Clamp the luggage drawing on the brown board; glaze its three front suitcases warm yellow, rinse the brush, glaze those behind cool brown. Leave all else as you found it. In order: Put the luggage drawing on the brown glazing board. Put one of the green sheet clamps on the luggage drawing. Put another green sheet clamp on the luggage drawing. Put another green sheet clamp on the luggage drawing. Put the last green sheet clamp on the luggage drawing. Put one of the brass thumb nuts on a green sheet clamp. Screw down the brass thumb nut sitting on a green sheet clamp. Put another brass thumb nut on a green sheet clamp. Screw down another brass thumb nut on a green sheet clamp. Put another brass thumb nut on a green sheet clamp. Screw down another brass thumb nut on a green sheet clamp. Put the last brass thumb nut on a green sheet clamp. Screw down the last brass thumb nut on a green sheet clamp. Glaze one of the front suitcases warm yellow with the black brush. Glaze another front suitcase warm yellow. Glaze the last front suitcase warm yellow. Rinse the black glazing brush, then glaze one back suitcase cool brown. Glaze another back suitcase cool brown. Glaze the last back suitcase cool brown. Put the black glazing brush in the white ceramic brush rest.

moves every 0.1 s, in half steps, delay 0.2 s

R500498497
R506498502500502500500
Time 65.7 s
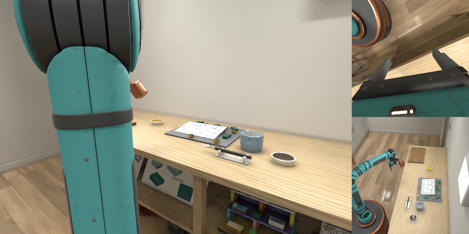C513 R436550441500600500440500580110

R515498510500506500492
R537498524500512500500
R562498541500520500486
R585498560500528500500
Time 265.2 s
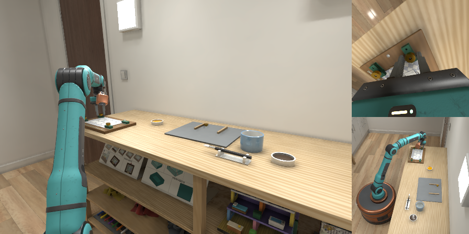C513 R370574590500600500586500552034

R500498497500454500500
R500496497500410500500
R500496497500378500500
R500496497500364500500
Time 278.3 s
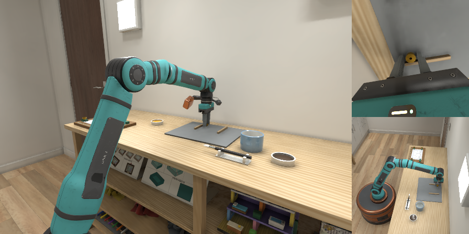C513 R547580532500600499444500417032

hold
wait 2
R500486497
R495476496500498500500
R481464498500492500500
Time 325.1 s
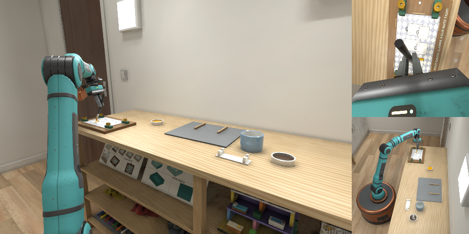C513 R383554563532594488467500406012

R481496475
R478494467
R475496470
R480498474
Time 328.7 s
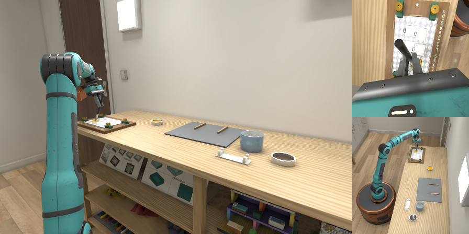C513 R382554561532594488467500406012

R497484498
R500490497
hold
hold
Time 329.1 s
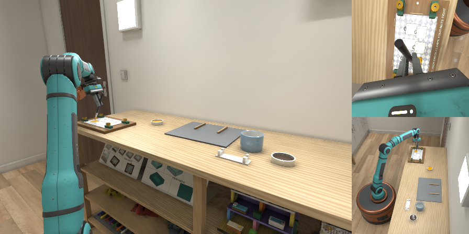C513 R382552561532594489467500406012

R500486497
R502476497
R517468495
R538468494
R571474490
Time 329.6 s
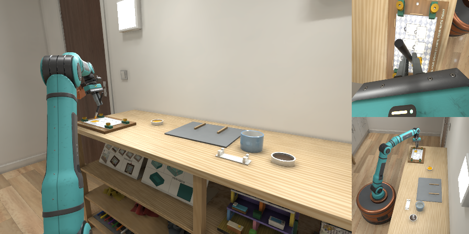C513 R382550562532594488467500406012

R597482487
R618488486
R626490485
R632492484
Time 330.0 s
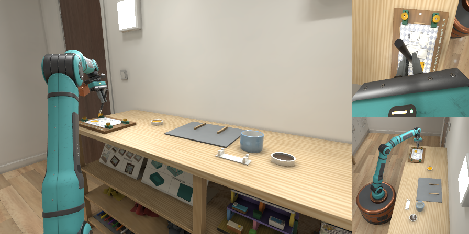C513 R391547561532594488467500406012

R633492483
R635494484
R634494486
R634494486
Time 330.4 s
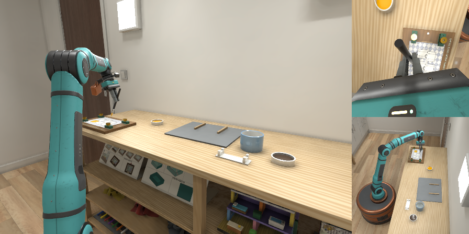C513 R416546558532594488467500406012

R632494484
R632496484
R633498483
R635498484
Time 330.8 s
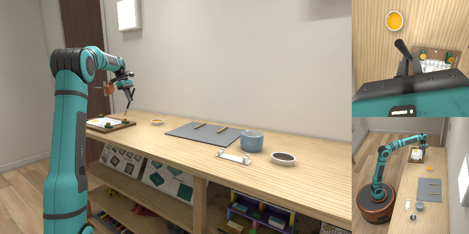C513 R438545556532594489467500406012

R635500484
R632502484
R629506485
R621508486
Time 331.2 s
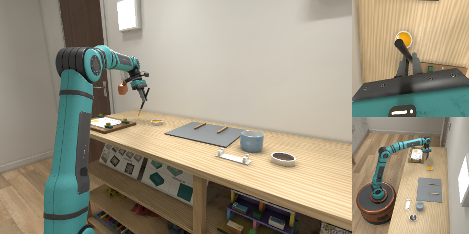C513 R461546554532594488467500406012

R605510486
R576512491
R546514493
hold
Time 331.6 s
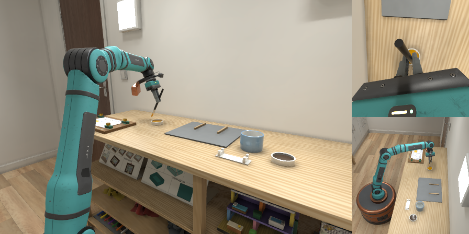C513 R480548552532594488467500406012

R507504495
hold
hold
hold
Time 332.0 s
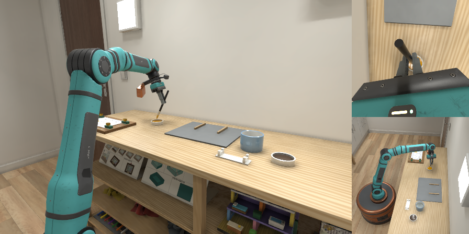C513 R485550551532594488467500406012

R500502497
R500510497
R498520496
R499526494
R498526493
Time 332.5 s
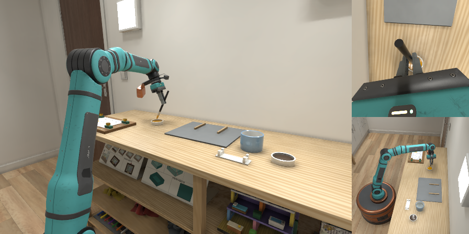C513 R485551551532594489467500406012

R499520494
R502510501
R502504507
R502500507
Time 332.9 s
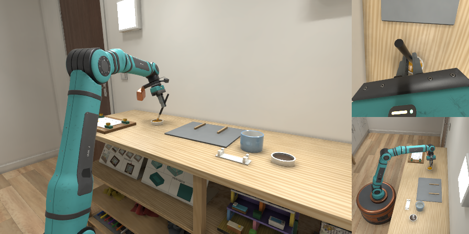C513 R484556551532594489467500406012

hold
hold
hold
R500484497
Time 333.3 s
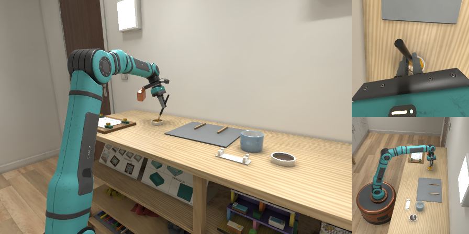C513 R485556552532594488467500406012

R497472498
R482458496
R462452493
R429452487
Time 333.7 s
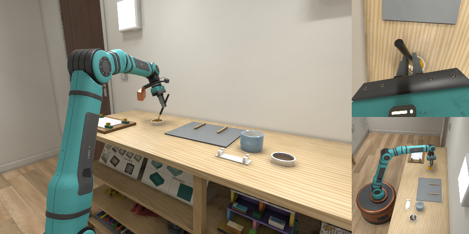C513 R485554552532594489467500406012

R401456483
R378464480
R368472480
R365478480
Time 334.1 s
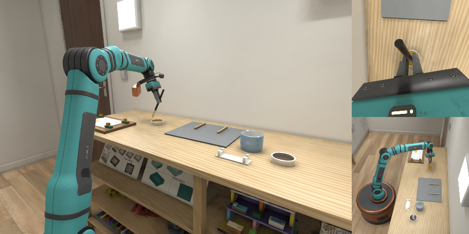C513 R473546551533594489467500406012

R368482480
R386488484
R407490485
R433494488
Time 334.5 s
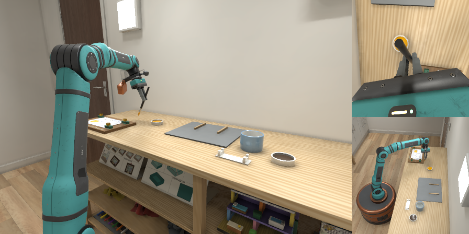C513 R450543548533594489467500406012

R448496492
R439496490
R420498488
R394500483
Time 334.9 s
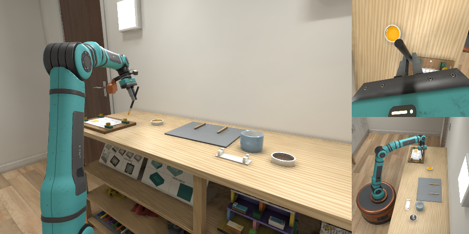C513 R439543546532594489467500406012

R375504481
R365512477
R364520479
R374526479
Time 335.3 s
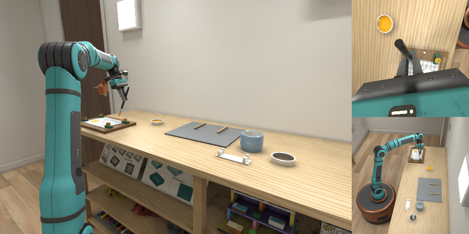C513 R421543544533594489467500406012

R388530483
R420530488
R451528492
hold
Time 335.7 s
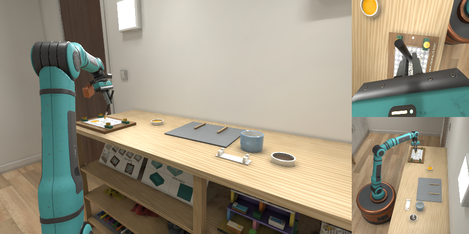C513 R403547542533594489467500406012

R491506495
hold
hold
hold
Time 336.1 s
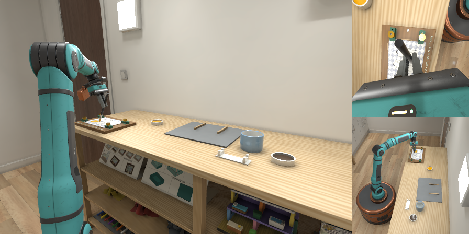C513 R396551541532594488467500406012

R501504498
R501512498
R501514498
R501510498
R503504502
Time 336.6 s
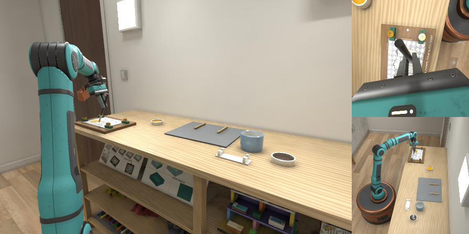C513 R396553541532594488467500406012

R508500506
R512498514
R516496518
R518496522
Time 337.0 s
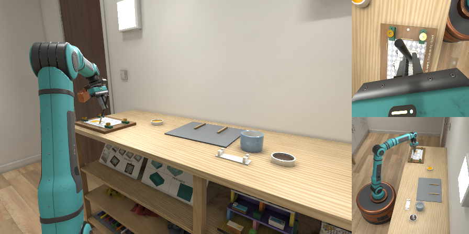C513 R397554542532594488467500406012

R520498523
R520498520
R516498515
R504496511
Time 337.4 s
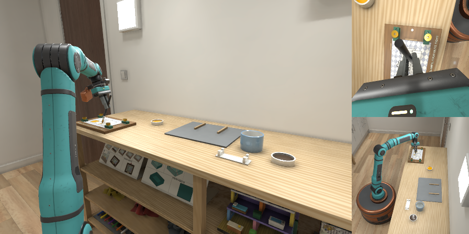C513 R400554546532594488467500406012

R491496511
R480496512
R475498516
R472498519
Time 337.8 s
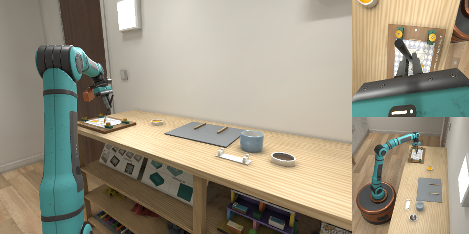C513 R401554549532594489467500406012

R471498520
R474496517
R479496514
R485496503
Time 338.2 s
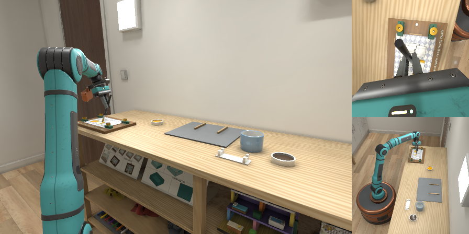C513 R397554552532594488467500406012

R486498492
R485496480
R483496474
R481496472
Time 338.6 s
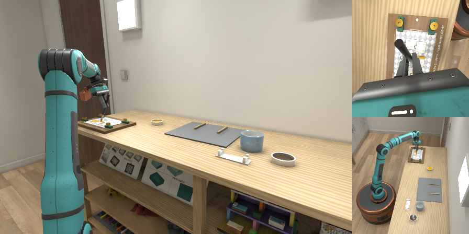C513 R393554553532594488467500406012

R481498472
R480496477
R483496479
R495496481
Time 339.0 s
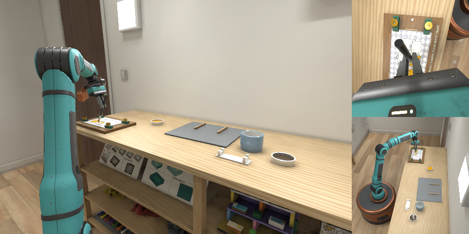C513 R391554549532594489467500406012

R510498480
R526498477
R531498474
R529496472
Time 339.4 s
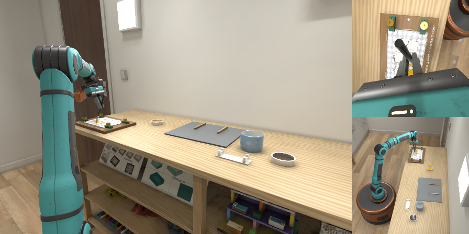C513 R390554546532594489467500406012

R525496474
R523496490
R521498506
R506498515
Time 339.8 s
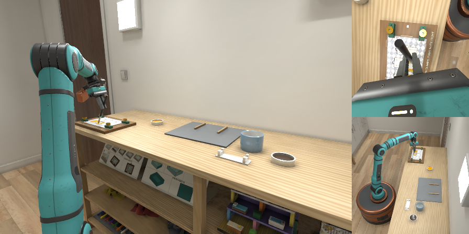C513 R395554542532594489467500406012

R490498515
R478496515
R474496517
R474496517
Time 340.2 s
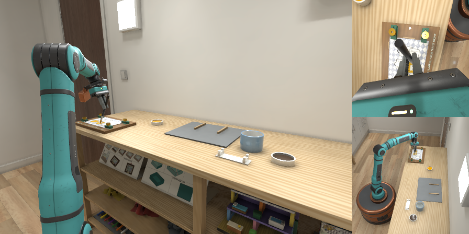C513 R396554544532594488467500406012

R476498514
R488496516
R502496517
R515498507
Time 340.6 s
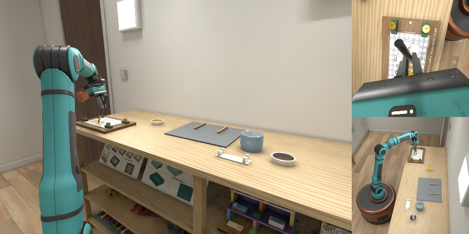C513 R392554547532594488467500406012

R521498493
R523496480
R524496476
R524496476
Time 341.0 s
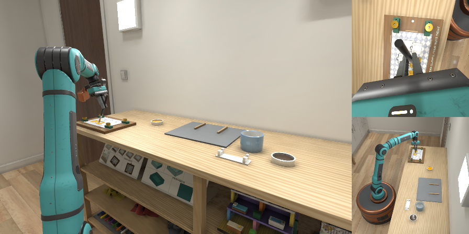C513 R394554549532594488467500406012

R522498479
R522496492
R518496506
R506496515
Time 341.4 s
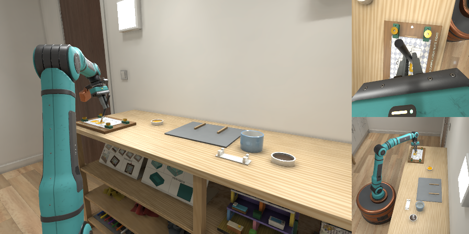C513 R398554545532594488467500406012

R490498515
R478498515
R474496517
R475498516
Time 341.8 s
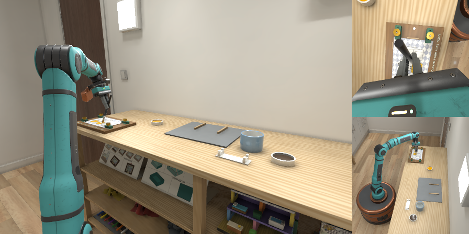C513 R398554548532594488467500406012

R479496514
R487490507
R493484502
R498486499
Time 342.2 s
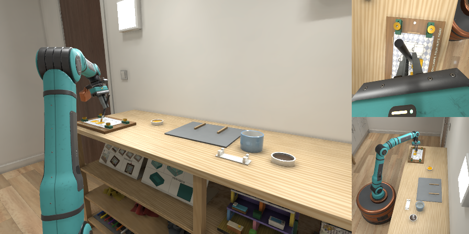C513 R394554551532594488467500406012

R500490497
hold
hold
hold
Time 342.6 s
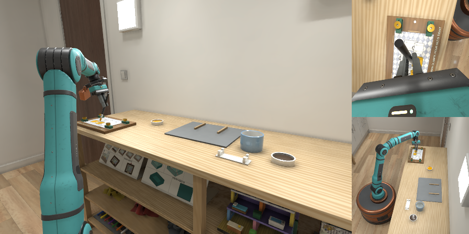C513 R394552551532594489467500406012

R500484497
R505472497
R524466499
R550468498
R585476498
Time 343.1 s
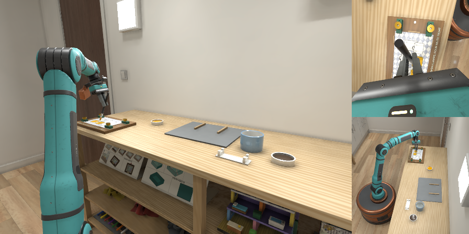C513 R394551551532594488467500406012

R612482497
R633488496
R642490497
R644492499
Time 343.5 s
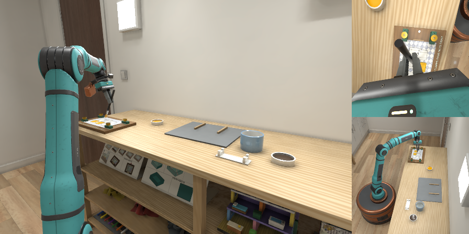C513 R406547551532594488467500406012

R645494500
R646494498
R646496498
R646496498
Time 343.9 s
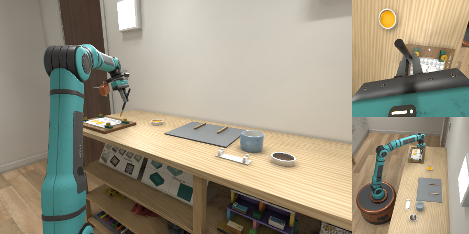C513 R430546552532594488467500406012

R646498498
R645502497
R643504496
R635508497
